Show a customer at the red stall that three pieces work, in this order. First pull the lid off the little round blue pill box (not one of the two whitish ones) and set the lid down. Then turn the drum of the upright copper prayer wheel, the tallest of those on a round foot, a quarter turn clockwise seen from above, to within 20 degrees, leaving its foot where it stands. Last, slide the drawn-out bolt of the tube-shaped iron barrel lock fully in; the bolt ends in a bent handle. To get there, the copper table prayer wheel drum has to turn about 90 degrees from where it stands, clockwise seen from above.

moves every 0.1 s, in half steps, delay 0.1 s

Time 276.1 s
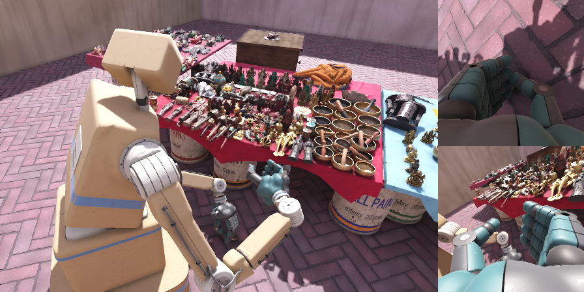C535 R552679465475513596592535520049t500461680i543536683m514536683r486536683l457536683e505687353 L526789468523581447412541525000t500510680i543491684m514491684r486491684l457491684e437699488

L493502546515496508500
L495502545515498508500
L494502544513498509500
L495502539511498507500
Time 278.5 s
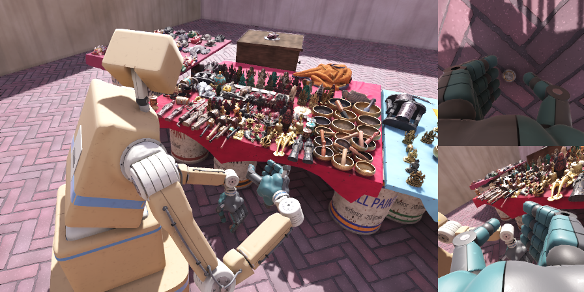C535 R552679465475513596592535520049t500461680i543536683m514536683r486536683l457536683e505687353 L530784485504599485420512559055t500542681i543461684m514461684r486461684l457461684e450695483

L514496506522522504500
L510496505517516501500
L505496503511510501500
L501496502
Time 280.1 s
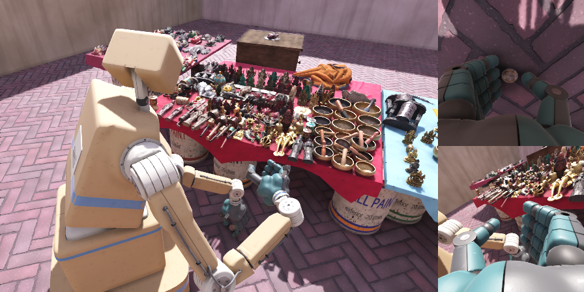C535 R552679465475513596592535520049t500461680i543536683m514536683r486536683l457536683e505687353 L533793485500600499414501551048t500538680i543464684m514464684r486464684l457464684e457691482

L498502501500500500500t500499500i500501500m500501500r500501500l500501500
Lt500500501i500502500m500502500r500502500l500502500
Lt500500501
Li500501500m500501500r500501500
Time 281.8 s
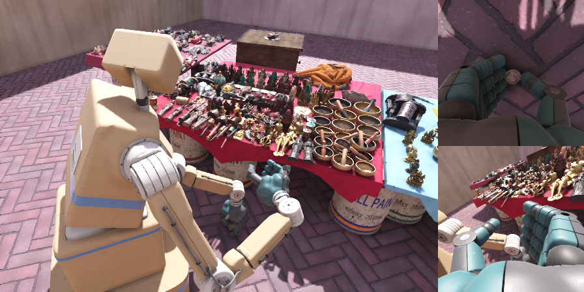C535 R552679465475513596592535520049t500461680i543536683m514536683r486536683l457536683e505687353 L533793485499600500414499551031t500536681i543479684m514479684r486479684l457479684e459690482

Lt500498499i500505500m500499500r500499500l500505500
Li500505500m500499500r500499500l500505500
Li500506500l500506500
Lt500499500
Lt500499500
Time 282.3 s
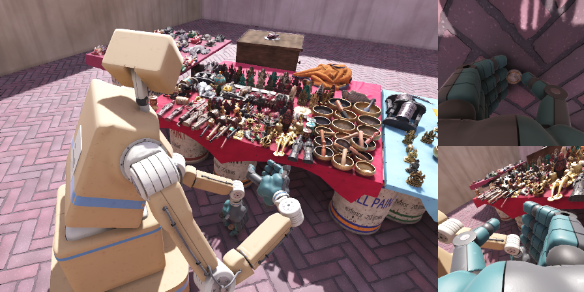C535 R552679465475513596592535520049t500461680i543536683m514536683r486536683l457536683e505687353 L533793485500600500414500551030t500538681i543482684m514482684r486482684l457482684e458690482

L498498499t500499500i500506500l500506500
L498496499
L496494501
L496490501i500506499l500506499
L495486504
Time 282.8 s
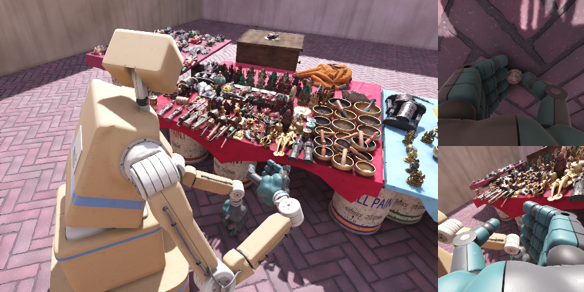C535 R552679465475513596592535520049t500461680i543536683m514536683r486536683l457536683e505687353 L533793485500600500414500551029t500537681i543482684m514482684r486482684l457482684e457691481

L495482506
L498480507t500497499i500502499m500502499r500502499l500502499
L496480507t500495499
L495484506t500494500i500505500m500505500r500505500l500505500
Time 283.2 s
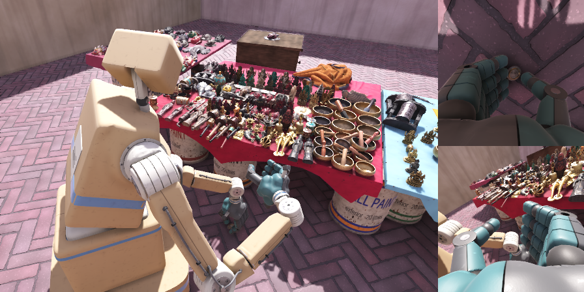C535 R552679465475513596592535520049t500461680i543536683m514536683r486536683l457536683e505687353 L533789487501600499414501551026t500536680i543484683m514484683r486484683l457484683e455692481

L497488503
Lt500495500i500504500m500504500r500504500l500504500
Lt500495500i500505500m500505500r500505500l500505500
Lt500495500i500505500m500505500r500505500l500505500
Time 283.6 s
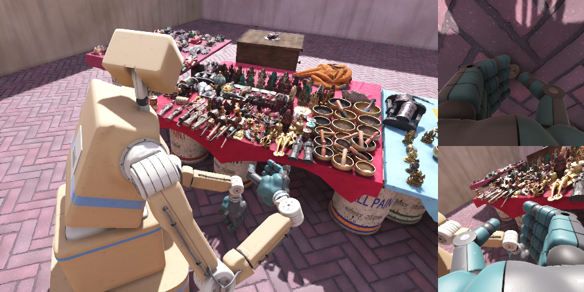C535 R552679465475513596592535520049t500461680i543536683m514536683r486536683l457536683e505687353 L532788487500600499414501551016t500531680i543488683m514488683r486488683l457488683e454692481

Lt500495500
Lt500495500
Lt500495500
Lt500495500
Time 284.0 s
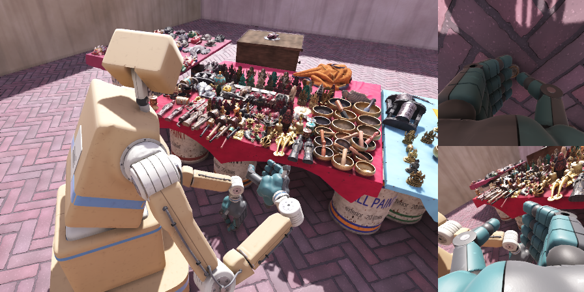C535 R552679465475513596592535520049t500461680i543536683m514536683r486536683l457536683e505687353 L532788487500600500414501551007t500526680i543492683m514492683r486492683l457492683e454692481

Lt500495500
Lt500495500
Lt500495500i500497500m500497500r500497500l500497500
L499498498500498500500t500501500i500488500m500488500r500488500l500488500
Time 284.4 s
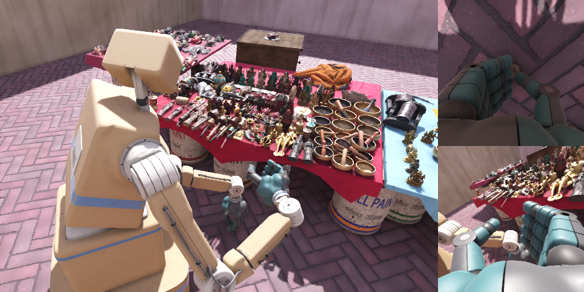C535 R552679465475513596592535520049t500461680i543536683m514536683r486536683l457536683e505687353 L532788487500600500414501551003t500521680i543492683m514492683r486492683l457492683e454692481

L498498499500496500500t500508500i500488499m500488499r500488499l500488499
Lt500515500i500482500m500482500r500482500l500482500
L498496501500498500500i500485500m500485500r500485500l500485500
L498496499501498502500i500488501m500488501r500488501l500488501
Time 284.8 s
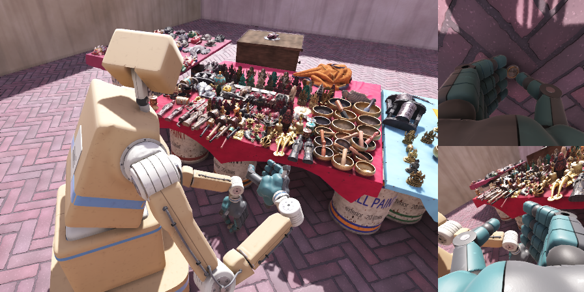C535 R552679465475513596592535520049t500461680i543536683m514536683r486536683l457536683e505687353 L532788487500600500413500549029t500530680i543475683m514475683r486475683l457475683e454692481

L498496499501496502500i500493500m500493500r500493500l500493500
L497498497501494502500i500497500m500497500r500497500l500497500
L495498497501494502500
L495496497500494500500
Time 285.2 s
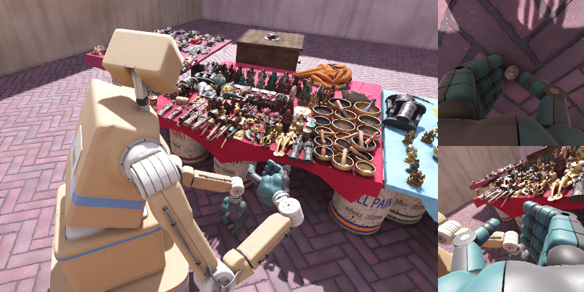C535 R552679465475513596592535520049t500461680i543536683m514536683r486536683l457536683e505687353 L532789486498600500411498546040t500535680i543468684m514468684r486468684l457468684e455692481

L496496499500496500500
L498498499501496502500
hold
L500498500
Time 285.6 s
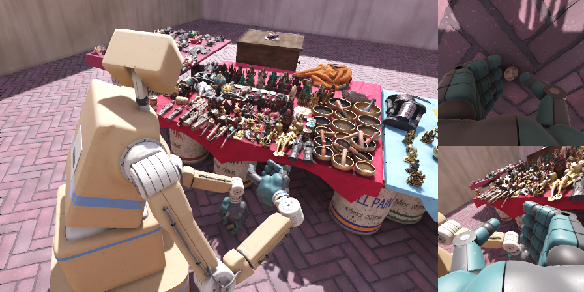C535 R552679465475513596592535520049t500461680i543536683m514536683r486536683l457536683e505687353 L531789486498600500410498543040t500535680i543468684m514468684r486468684l457468684e455692481

L498504499
L498508501
L498508501
L498508501
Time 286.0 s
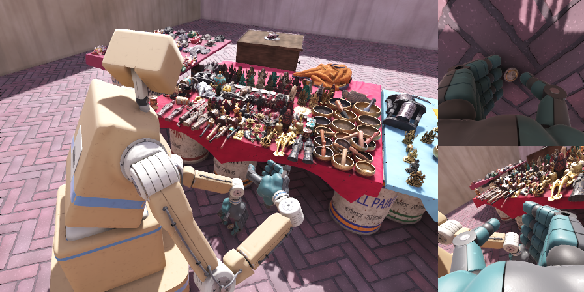C535 R552679465475513596592535520049t500461680i543536683m514536683r486536683l457536683e505687353 L531791486497600500410497543040t500535680i543468684m514468684r486468684l457468684e456691481

L498508499
L500506500
L500506500
hold
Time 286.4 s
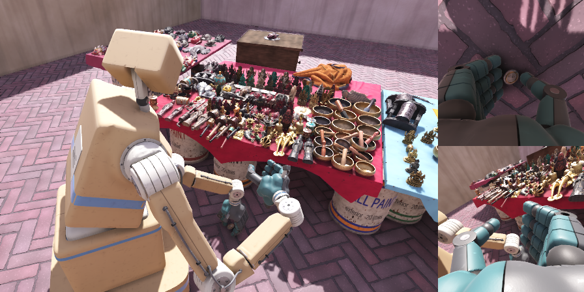C535 R552679465475513596592535520049t500461680i543536683m514536683r486536683l457536683e505687353 L531793486498600501410498543040t500535680i543469683m514469683r486469683l457469683e458691482

L496502499
L496500499500500500500
hold
Lt500499500
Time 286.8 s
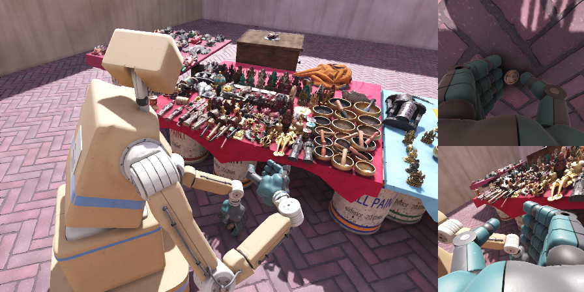C535 R552679465475513596592535520049t500461680i543536683m514536683r486536683l457536683e505687353 L531793486499600501410498543040t500535680i543469683m514469683r486469683l457469683e457691481

Lt500495500i500505500m500505500r500505500l500504500
L498500501
Lt500495500l500505500
L494500502t500495500i500505500m500505500r500505500l500505500
Lt500495500i500505500m500505500r500505500l500505500
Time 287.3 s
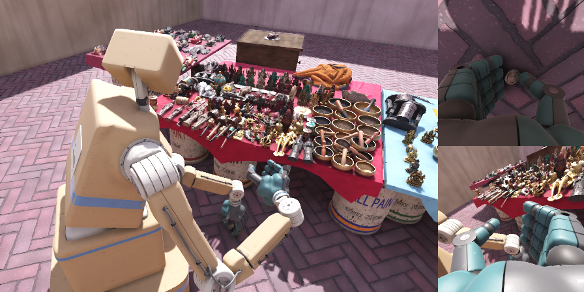C535 R552679465475513596592535520049t500461680i543536683m514536683r486536683l457536683e505687353 L532793486499600501410499544032t500531680i543472683m514472683r486472683l457472683e458691482

Lt500495500i500505500m500505500r500505500l500505500
Lt500495500i500505500m500505500r500505500l500505500
Lt500495500i500505500m500505500r500505500l500505500
Lt500501500i500505500m500505500r500501500l500505500
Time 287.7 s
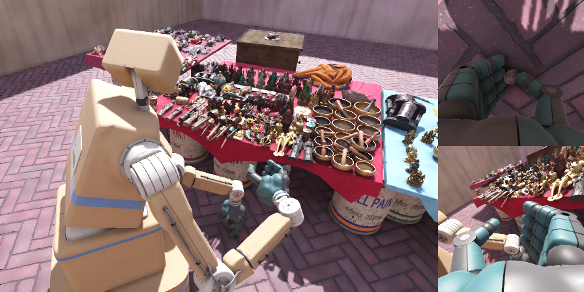C535 R552679465475513596592535520049t500461680i543536683m514536683r486536683l457536683e505687353 L532793486499600501410499544024t500526680i543477684m514477684r486477684l457477684e458691482

Lt500501500i500506500m500506500r500499500l500506500
Li500506500m500506500l500506500
hold
Li500506500m500506500l500506500
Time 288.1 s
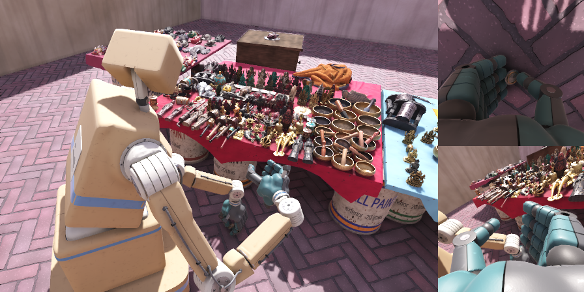C535 R552679465475513596592535520049t500461680i543536683m514536683r486536683l457536683e505687353 L532793486499600501410499544021t500527681i543480684m514480684r486480684l457480684e458691482

Li500506500m500506500l500506500
Li500506499m500506499l500506499
L492502500i500507499m500507499l500507499
hold
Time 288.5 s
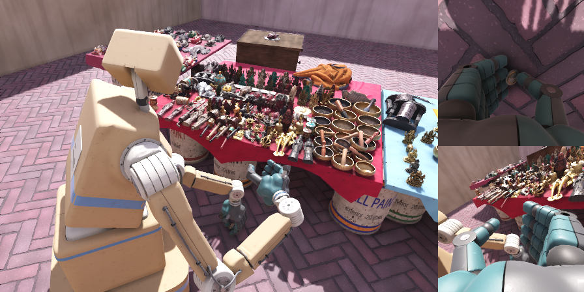C535 R552679465475513596592535520049t500461680i543536683m514536683r486536683l457536683e505687353 L532793486499600501410499544019t500527681i543482684m514482684r486482684l457482684e458691482

hold
Li500506500m500506500l500506500
hold
hold
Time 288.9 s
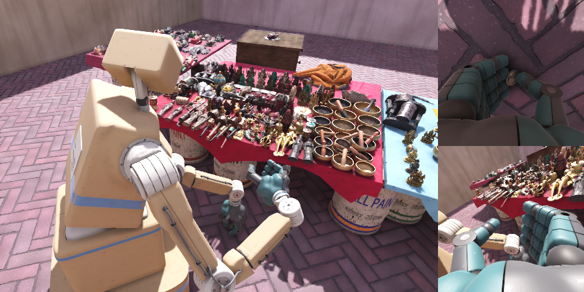C535 R552679465475513596592535520049t500461680i543536683m514536683r486536683l457536683e505687353 L532793486499600501410499544017t500527681i543484684m514484684r486484684l457484684e458691482

Li500506499m500506499l500506499
Li500507499m500507499l500507499
hold
hold
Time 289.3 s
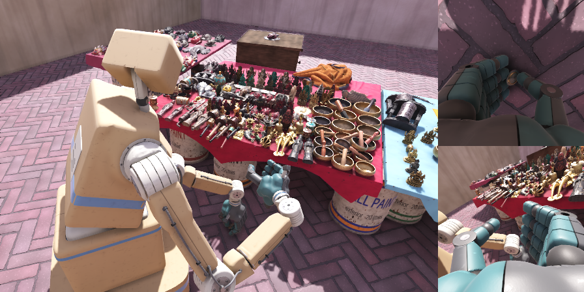C535 R552679465475513596592535520049t500461680i543536683m514536683r486536683l457536683e505687353 L532793486499600501410499544016t500527681i543485684m514485684r486485684l457485684e458691481

hold
hold
Lt500499500i500501500m500501500r500499500l500501500
Lt500496499i500502499m500502499r500502499l500502499
Lt500495498i500503499m500503499r500503499l500503499
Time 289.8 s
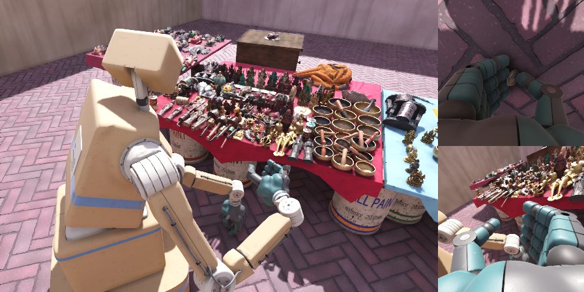C535 R552679465475513596592535520049t500461680i543536683m514536683r486536683l457536683e505687353 L532793486499600501410498544016t500527681i543485684m514485684r486485684l457485684e458691482

hold
hold
Lt500497499
Lt500497499i500502499m500502499r500502499l500502499
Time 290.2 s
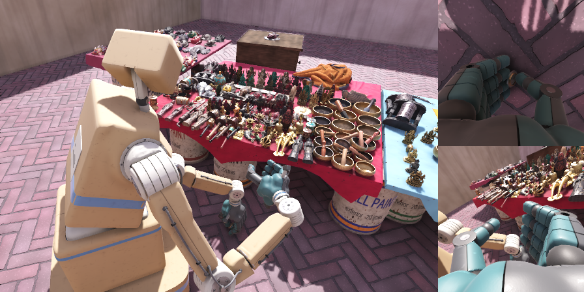C535 R552679465475513596592535520049t500461680i543536683m514536683r486536683l457536683e505687353 L532793486499600501410498544011t500524679i543487683m514487683r486487683l457487683e458691482

Lt500496499
Li500502499m500502499r500502499l500502499
hold
Lm500502500r500502500l500502500
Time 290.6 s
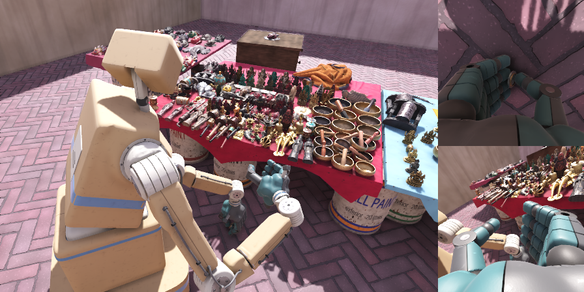C535 R552679465475513596592535520049t500461680i543536683m514536683r486536683l457536683e505687353 L532793486499600501410498544007t500522679i543488683m514488683r486488683l457488683e458691482

Li500502500
hold
Lt500497500
Lm500502500r500502500l500502500
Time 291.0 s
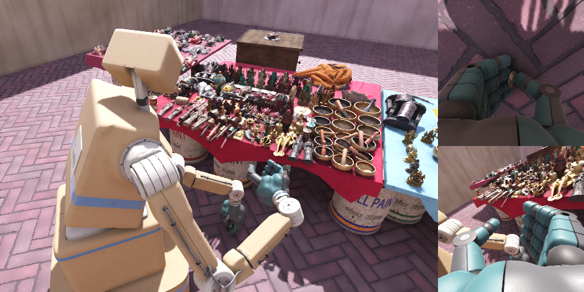C535 R552679465475513596592535520049t500461680i543536683m514536683r486536683l457536683e505687353 L532793486498600501410498544006t500521679i543489683m514489683r486489683l457489683e458691482

L494498500t500499500m500501500
L494496500
L494494502i500501500m500501500
Lt500499500
